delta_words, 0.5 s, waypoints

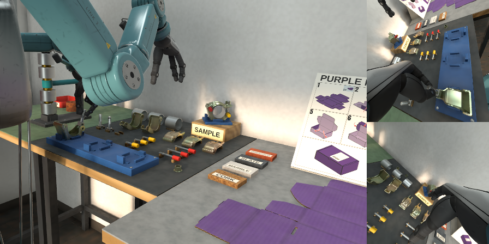R -45 112 924, 0 100 0, 58 0 82, 96, tips 15 -12 123, 21 106 124, 4 106 125. L -307 238 970, -24 96 -12, -96 -26 -15, 0, tips 15 -36 124, 16 -57 125, 6 -45 63. Base. Camera 335, 1 25 97, 100 -6 0

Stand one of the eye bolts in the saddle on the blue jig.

R right 0 L left 7 down 5 away 4 tipnear 5 ccw 2 tipright 7 open 1t501487495i502513495m500500501
